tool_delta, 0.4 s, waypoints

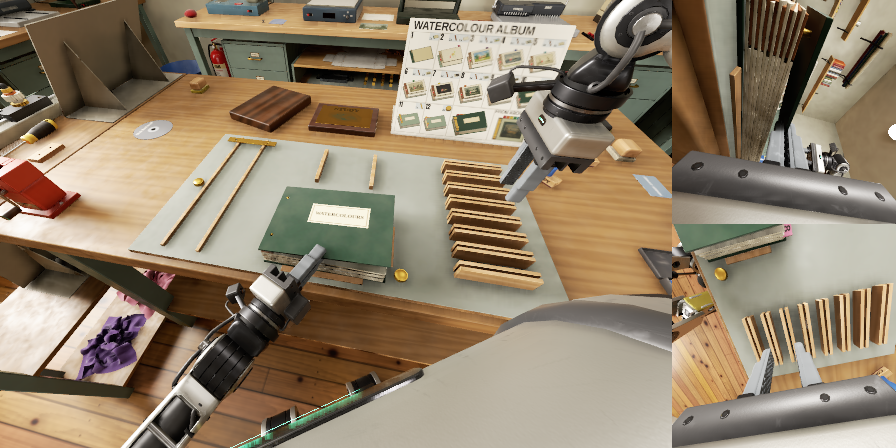R 281 262 283, 0 100 0, 19 0 98, 30. L -31 370 221, 58 -3 81, -7 -100 1, 3. Base. Head -20 52. Camera 436, 0 79 62, 100 0 0

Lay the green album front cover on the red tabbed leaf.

L500500500500500500515
